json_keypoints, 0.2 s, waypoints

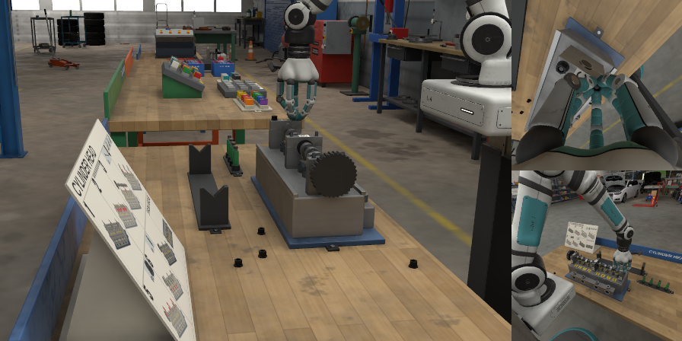R 451 -228 189, 0 0 -100, -93 36 0, 8, tips 0 -13 146, 13 -4 147, 7 10 146, -7 9 146, -11 -4 146. Base. Camera 825 1316 466, -16 -95 -26, -99 17 1
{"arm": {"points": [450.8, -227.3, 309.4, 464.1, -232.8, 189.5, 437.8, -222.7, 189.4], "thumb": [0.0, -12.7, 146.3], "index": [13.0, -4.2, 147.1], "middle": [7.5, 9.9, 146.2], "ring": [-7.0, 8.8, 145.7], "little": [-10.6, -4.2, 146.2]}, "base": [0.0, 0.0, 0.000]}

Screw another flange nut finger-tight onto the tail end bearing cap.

{"arm": {"points": [450.7, -227.6, 310.7, 464.3, -232.7, 190.7, 437.1, -223.4, 190.6], "thumb": [0.0, -13.5, 146.2], "index": [13.9, -4.2, 147.0], "middle": [7.4, 10.8, 146.2], "ring": [-6.9, 9.7, 145.6], "little": [-11.5, -4.3, 146.1]}, "base": [-0.2, 0.0, 0.000]}
